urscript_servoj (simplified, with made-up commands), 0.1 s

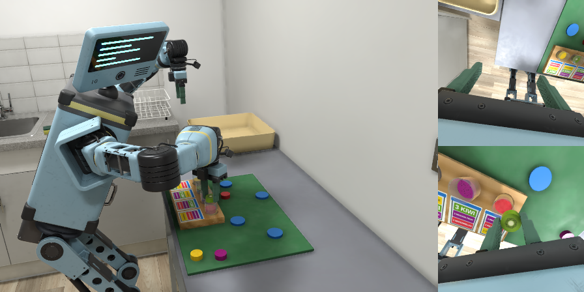R joints 133 64 -107 126 95 -85 23, 402 -287 106, 0 0 -100, 61 -79 0, 34. L joints 145 47 -82 111 -60 109 -110, 398 216 327, 0 0 -100, 0 -100 0, 100. Torso joints 415. Base. Camera 170 -1415 717, 22 91 -35, 97 -25 -4
right: servoj([2.3222, 1.1223, -1.8626, 2.2039, 1.6667, -1.4830, 0.3999])
right: rq_move(176)
left: servoj([2.5312, 0.8232, -1.4378, 1.9329, -1.0424, 1.8989, -1.9172])
left: rq_move(23)
set_torso([0.415])
set_base([0.000, 0.000, 0.0000])

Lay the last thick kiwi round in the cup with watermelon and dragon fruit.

right: servoj([2.3148, 0.9787, -1.8532, 2.2006, 1.6861, -1.4467, 0.5329])
right: rq_move(178)
left: servoj([2.5328, 0.8233, -1.4367, 1.9325, -1.0413, 1.8996, -1.9169])
